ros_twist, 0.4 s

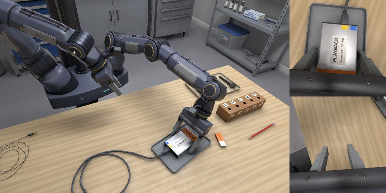R 440 20 151, 17 44 -88, 93 -37 -1, 40. L 706 148 20, 4 -51 -86, -100 -8 0, 84. Camera 980 -216 626, -62 42 -66, 54 84 2

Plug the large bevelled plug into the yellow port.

right_twist: {linear: {x: 0.000, y: 0.000, z: 0.000}, angular: {x: 0.00, y: 0.00, z: 0.00}}
right_gripper: {position: 0.040}
left_twist: {linear: {x: -0.015, y: 0.001, z: 0.103}, angular: {x: 0.00, y: 0.00, z: 0.00}}
left_gripper: {position: 0.084}
